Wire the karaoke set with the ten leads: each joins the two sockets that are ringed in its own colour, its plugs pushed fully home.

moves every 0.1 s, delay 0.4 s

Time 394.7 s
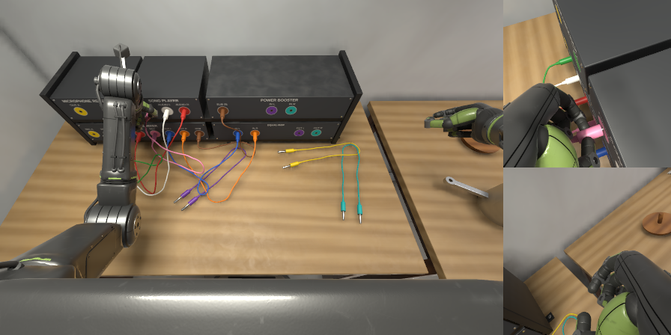C558 R607594345448566554581518556014t517527606i517568608m506544574r490540566l478539559e635547232 L424621368530585543594466501000t518464606i518444608m507454562r490456555l478457550e428612283 E500558

hold
hold
L499499504t505478485i506525482
L499499499500500500500t502492496i502510495
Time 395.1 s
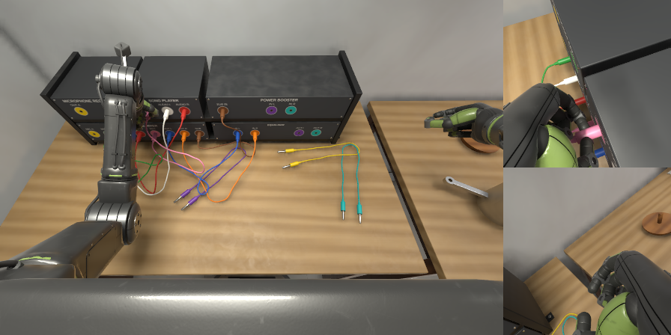C558 R607594345448566554581518556014t517527606i517568608m506544574r490540566l478539559e635547233 L424621370530585543594466501000t515464605i518443608m507454563r490456555l478457550e429611285 E500558

L499499499t500501500i500499500
L500500499t500503500i500497500
L500500499t499505500i499496499
Lt500511501i499490499m500501505r500502504l500500503
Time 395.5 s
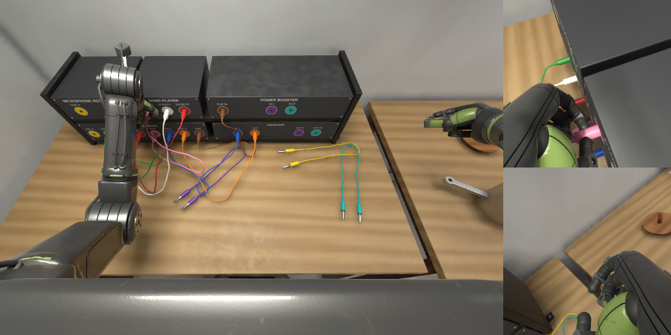C558 R607594345448566554581518556014t517527606i517568608m506544574r490540566l478539559e635547233 L424621370530585544594466501000t515464605i518443608m507454563r490456555l478457550e429612285 E500558

L499498497t501510501i499489499m500501506r500504505l500502503
L497494495t502504501i499494500m500500506r500502504l501502504
L495490491500501500500i500499500m500500506r500502504l501503505
L494486487500503500500t501498500i500502500m500501505r500500506
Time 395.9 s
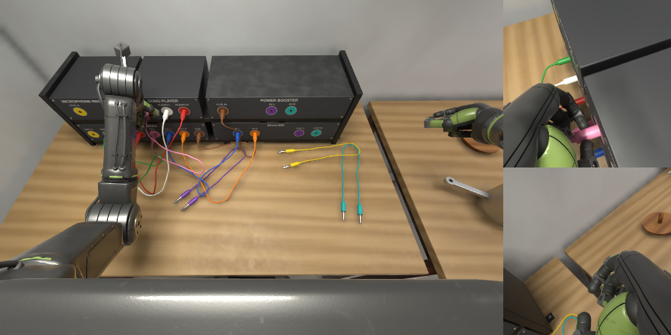C559 R607595344448566554581518556014t517527606i517568608m506544574r490540566l478539559e635547232 L424620369530585543594466501005t515467605i518440608m507454563r490456555l478457550e429612283 E500558

L494488483501510501500m500501504l500500503
L494492480501517502500m500501503l500500502
L495498476501525502500e475507475
L496502474501531502500e472506470
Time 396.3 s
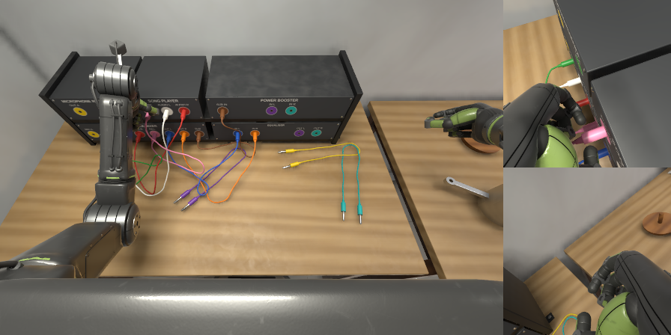C559 R607595344448566554581518556014t517527606i517568608m506544574r490540566l478539559e635547231 L423618366530585543594466500016t517474607i517431608m507455571r490460561l478460556e428612283 E500558

L497504474501533503500l501500501e474505468
L498504475502533502500e476503469
L498504475502532502500
L497504474502532502500
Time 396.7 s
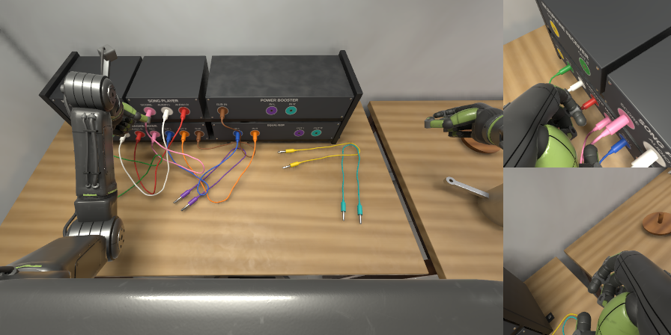C559 R607595344448566554581518556014t517527606i517568608m506544574r490540566l478539559e635547231 L421616357540586533591469472014t517474606i517432608m507457574r490460566l478461559e420614276 E500558

L497504474502533501500
L498504474503533501500
L498504474503533501500
L498504475502533501500
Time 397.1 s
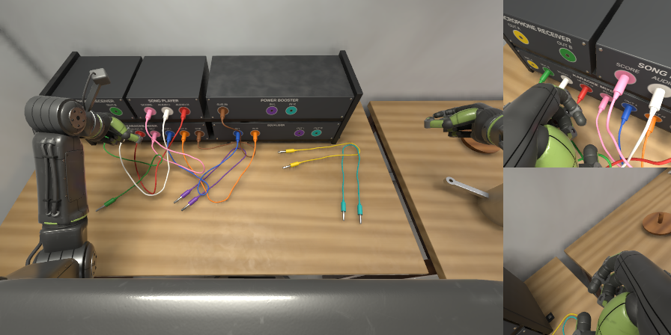C559 R608595344448566554581518556014t517527606i517568608m506544574r490540566l478539559e635547232 L421618345548587513567473431014t517474606i517432608m507457574r490460566l479461559e410616262 E500558

L498504475502533500500
L499505474503533499500
L499505474503533499500
L499505475503533499500
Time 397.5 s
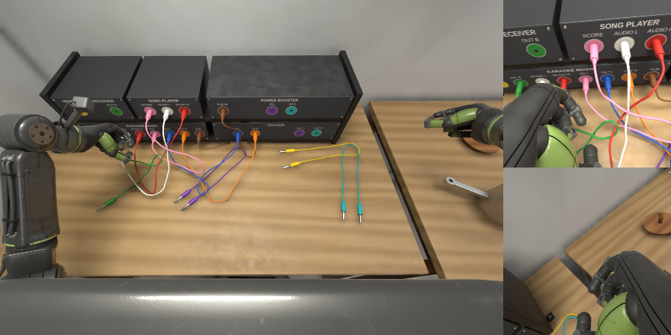C559 R608595344448566554581518556014t517527606i517568608m506544574r490540566l478539559e635547232 L420620333548587492526477406014t517474606i517432608m507457574r490460566l479461559e402614251 E500558

L498505477503532499500
L496506479502532499500e484485499
L491509486502533499500e477477504
L486513492502533498500e478475512
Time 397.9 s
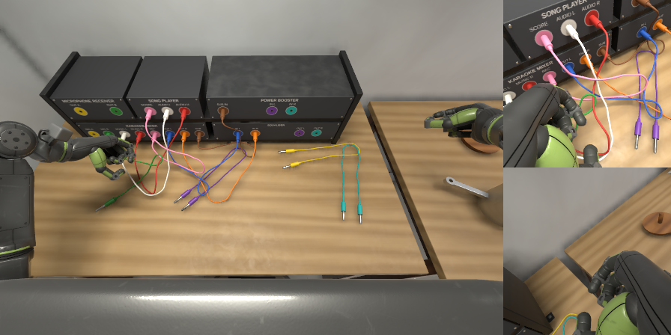C559 R608595344448566554581518556014t517527606i517568608m506544574r490540566l478539559e635547232 L420622322540588473477481404014t517474606i517432608m507457574r490460566l479461559e396610245 E500558

L483515497501533497500e483475519
L481516499501533498500e487477525
L481517500501532498500e491478527
L481517500501532497500e495480529
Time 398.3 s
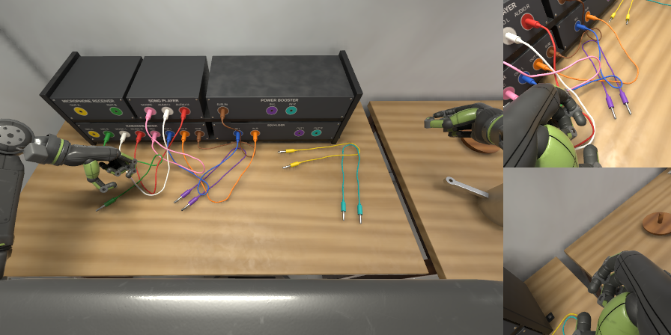C558 R608594344448566554581518556014t517527606i517568608m506544574r490540566l478539559e635547232 L417626314525588460434485426014t517474606i517432608m507457574r490460566l479461559e388603245 E500558

L481516500501533497500e499482530
L482517500501533497500e503486531
L484518502500533497500e507488532
L486519504500533498500e511490533
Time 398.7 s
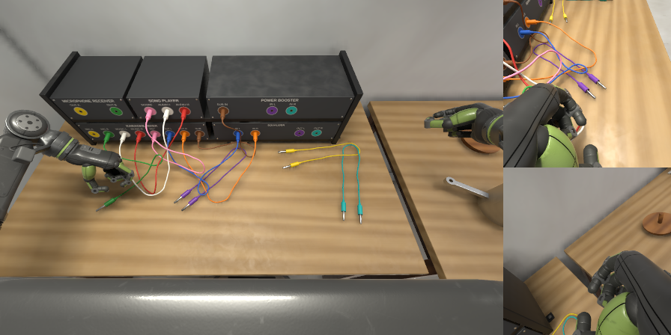C559 R608595344448566554581518556014t517527606i517568608m506544574r490540566l478539559e635547232 L408634313507588453406489467014t517474606i517432608m507457574r490460566l479461559e383593255 E500558

L488520506500533498500e515492534
L490521507499533498500e518492534
L490521508499532498500e521496532
L491519508499529498500e522501525
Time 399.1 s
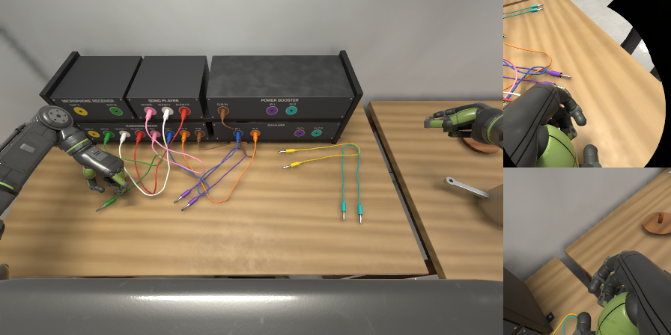C559 R608594344448566554581518556014t517527606i517568608m506544574r490540566l478539559e635547232 L400640313490588454401494510014t517474606i517432608m507457574r490460566l479461559e384586269 E500558

L493514505499522499500
L496509503499514500500
L498504501500507500500
hold
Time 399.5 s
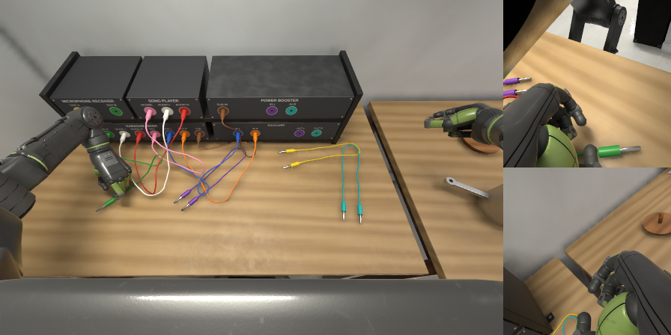C559 R608595344448566554581518556014t517527606i517568608m506544574r490540566l478539559e635547231 L394651317471588463420498560014t517474606i517432608m507457574r490460566l479461559e391584283 E500558

hold
hold
hold
hold
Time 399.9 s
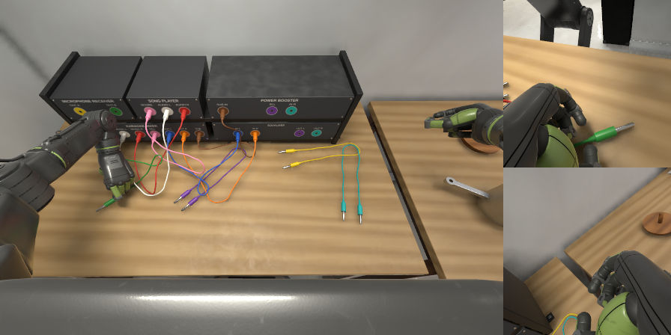C559 R608595344448566554581518556014t517527606i517568608m506544574r490540566l478539559e635547231 L392654319465588468432500574014t517474606i517432608m507457574r490460566l479461559e397585288 E500558

L500499499
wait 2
L498502496499500500500
L496505492498500501500
L494510489497500503500
L493513488497499503500
L495514491498499502500
L497512496
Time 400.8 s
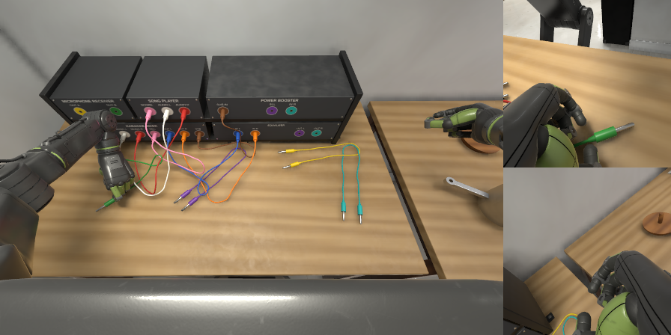C559 R608595344448566554581518556014t517527606i517568608m506544574r490540566l478539559e635547231 L392655319465588468432500573014t517474606i517432608m507457574r490460566l479461559e397585288 E500558

L499509499
L500505499
L500504499
hold
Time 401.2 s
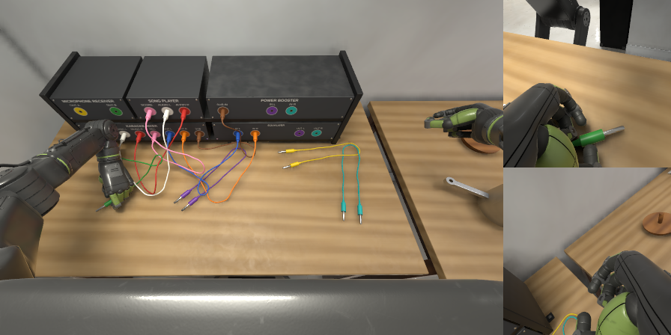C559 R608595344448566554581518556014t517527606i517568608m506544574r490540566l478539559e635547231 L389660314462585464431500573014t517474606i517432608m507457574r490460566l479461559e398587287 E500558

Lm499500500
hold
Lt499495501i500504501
hold
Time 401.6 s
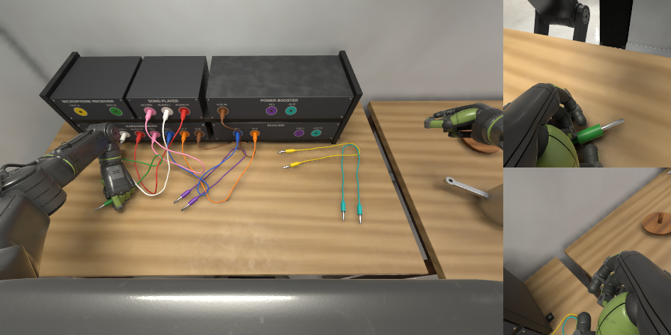C559 R607595344448566554581518556014t517527606i517568608m506544574r490540566l478539559e635547232 L389662315462585464431500573014t518474606i517433607m507457574r490460566l479461559e399588289 E500558

hold
Lt499497500i500505500
hold
Li500505500
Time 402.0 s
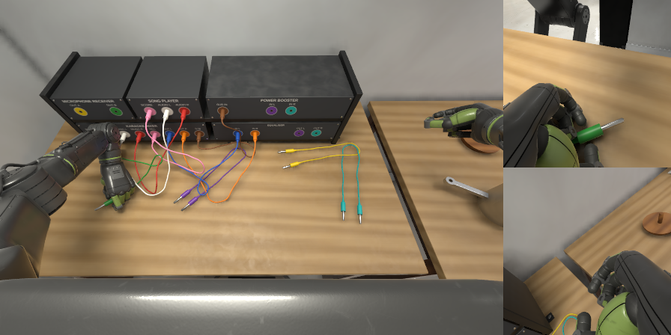C559 R607595344448566554581518556014t517527606i517568608m506544574r490540566l478539559e635547232 L389662315462585464431500573014t518473606i518433607m506457574r490460566l479461559e400588289 E500558

Lt498503500i500504501
Li500504501
Li500504501
Li501504501
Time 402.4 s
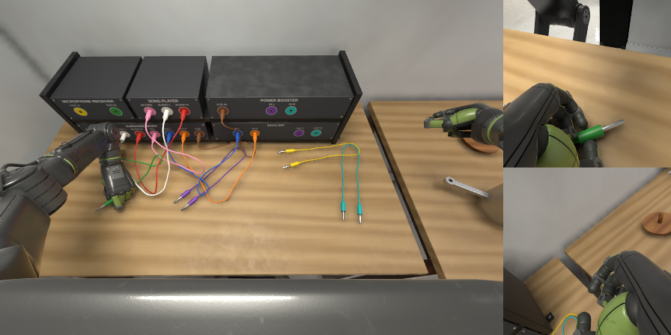C559 R607595344448566554581518556014t517527606i517568608m506544574r490540566l478539559e635547232 L389662315462585464431500573007t519469606i518437607m506457574r490460566l479461559e400588289 E500558

Li500504501
Li500504501
Li500504501
Li500504501
